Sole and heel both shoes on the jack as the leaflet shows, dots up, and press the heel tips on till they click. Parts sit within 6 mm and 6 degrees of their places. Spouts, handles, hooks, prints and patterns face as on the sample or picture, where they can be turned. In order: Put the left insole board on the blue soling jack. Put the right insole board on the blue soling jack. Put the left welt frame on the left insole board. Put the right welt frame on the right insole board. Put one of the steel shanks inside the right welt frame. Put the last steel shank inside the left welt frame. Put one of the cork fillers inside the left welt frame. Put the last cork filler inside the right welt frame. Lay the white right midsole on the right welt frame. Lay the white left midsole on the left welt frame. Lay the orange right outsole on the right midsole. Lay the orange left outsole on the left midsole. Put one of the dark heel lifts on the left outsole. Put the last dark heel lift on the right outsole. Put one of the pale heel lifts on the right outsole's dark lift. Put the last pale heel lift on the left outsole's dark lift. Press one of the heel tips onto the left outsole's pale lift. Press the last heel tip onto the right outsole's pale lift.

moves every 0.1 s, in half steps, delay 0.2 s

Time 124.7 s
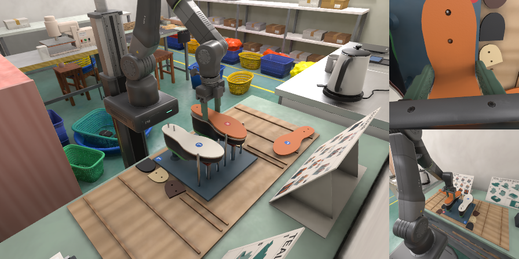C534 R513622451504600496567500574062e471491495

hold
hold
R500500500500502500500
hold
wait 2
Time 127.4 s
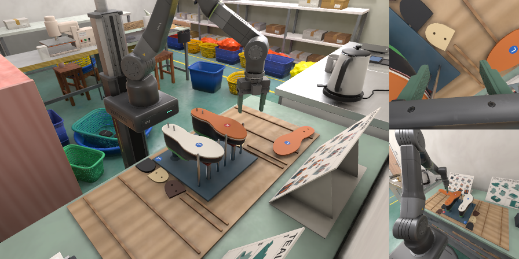C534 R557622458499600497600501501073e499506496

R611552519501560497500
R610554517501560497500
R607554516501560497500
R601552516501556497500
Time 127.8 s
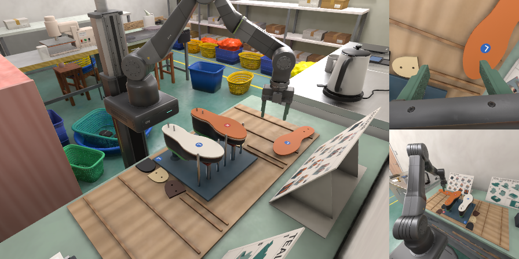C534 R582634462499600498591501458073e517523496

R591546514501550497500
R566532509501536497500
R541520506501522497500
R516508502501510497500
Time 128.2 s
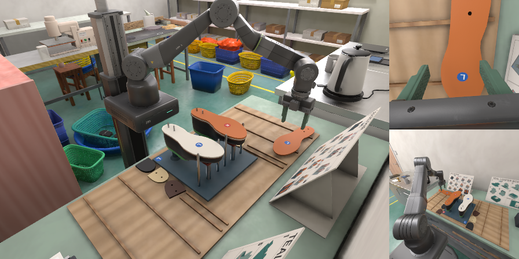C534 R603644465499600500568501427073e529542497

R503502501499504498500
hold
R497496499
hold
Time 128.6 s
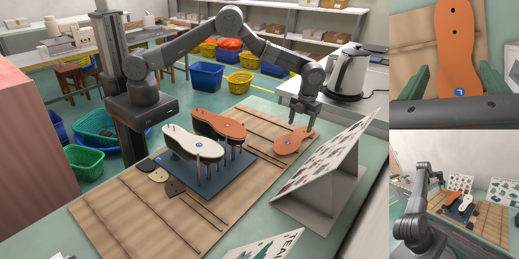C534 R606647466500600500562500422073e531544498

hold
hold
R497496499
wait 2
R496498500
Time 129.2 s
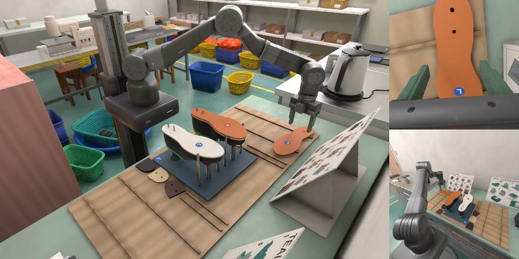C534 R606646465500600500562500422073e531544497

hold
R497508499
R497528499
R496544500
R496548501
R498538501
